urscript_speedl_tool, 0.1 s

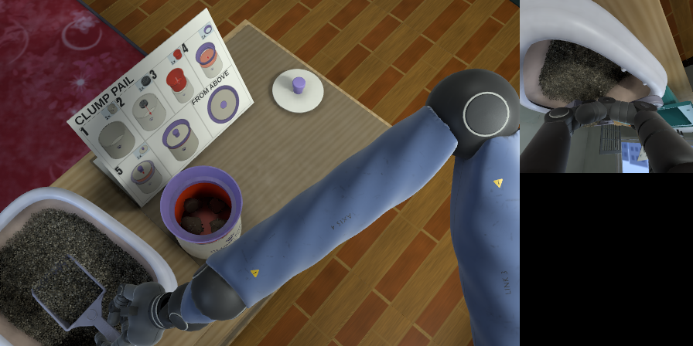R -289 989 115, -69 72 0, 0 0 -100, 0, tips 0 0 163, 15 -22 121, -15 34 179. Base. Camera 1173, 0 92 40, 100 0 0

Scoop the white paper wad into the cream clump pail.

speedl(in_tool([0.000, 0.000, 0.000, 0.00, 0.00, 0.00]), a=5)
rq_move(255)
set_thumb([0.000, 0.000, 0.000])
set_index([0.000, 0.000, 0.000])
set_middle([0.000, 0.000, 0.000])
set_base([0.000, 0.000, 0.00])
